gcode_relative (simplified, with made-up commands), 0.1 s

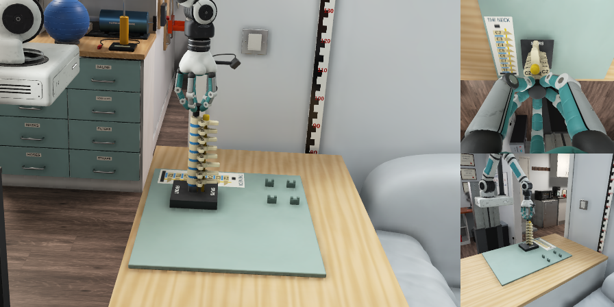R 482 186 291, 0 0 -100, -81 -59 0, 26, tips 0 -20 147, 20 -6 147, 12 17 147, -12 17 147, -20 -7 146. Base. Camera 529 -1547 802, 3 94 -35, 100 -1 6

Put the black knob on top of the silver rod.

G91 G1 X0.0 Y0.0 Z0.0 A-0.1 B0.0 C1.8 S26.0
M100 (thumb) 0.0 -2.0 1.0
M100 (index) 2.2 -1.4 1.1
M100 (middle) 1.9 2.2 1.0
M100 (ring) -1.7 2.4 1.0
M100 (little) -2.5 -0.6 1.0
